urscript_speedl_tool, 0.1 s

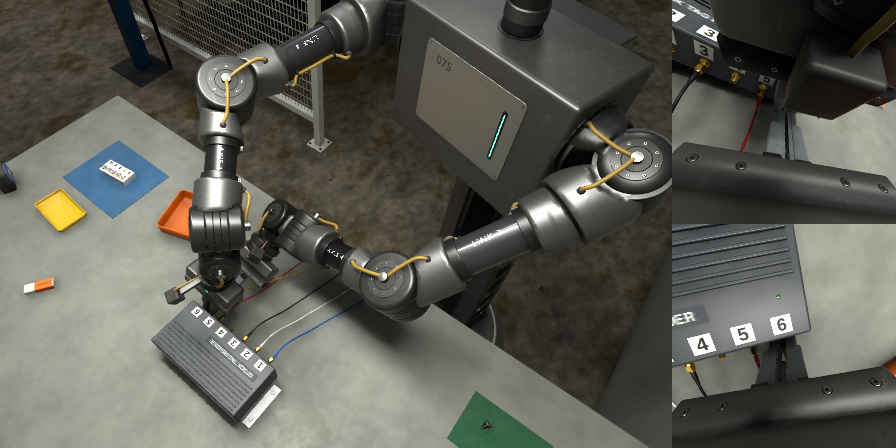R -260 889 430, -27 96 -2, -77 -21 61, 8. L -241 888 452, -64 48 -59, -75 -26 60, 1. Base. Camera 1786, 0 81 59, 100 0 0

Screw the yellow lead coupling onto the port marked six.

speedl(in_tool([-0.004, 0.004, 0.004, 1.72, -0.03, 0.33]), a=5) # right
rq_move(255) # right
speedl(in_tool([0.000, 0.000, 0.000, 0.00, 0.00, 0.00]), a=5) # left
rq_move(254) # left
set_base([0.000, 0.000, 0.00])
